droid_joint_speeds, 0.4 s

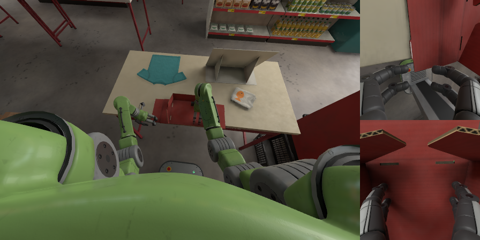R joints -17 6 27 66 137 124 -27, 510 -67 14, 0 0 -100, -100 -1 0, 126, tips 19 -74 147, 18 74 146, -18 74 146, -18 -74 146. L joints 26 -23 56 57 70 -127 107, 405 243 1, 0 -46 -89, -8 -89 46, 41, tips 18 29 131, 18 -29 131, -18 -29 131, -18 29 130. Torso joints 750. Base. Camera 91 8 775, 42 5 -91, 11 -99 0

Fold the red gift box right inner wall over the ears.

[0.00, 0.00, 0.00, 0.00, 0.00, 0.01, 0.00, 0.00, 0.000, 0.000, 0.000, 0.000, 0.000, 0.000, 0.000, 0.000, 0.000, 0.000, 0.000, 0.000, 0.00, 0.06, -0.04, -0.08, 0.00, 0.06, 0.09, 0.67, 0.000, 0.000, 0.000, 0.000, 0.000, 0.000, 0.000, 0.000, 0.000, 0.000, 0.000, 0.000, -0.001, 0.000, 0.000, 0.000]
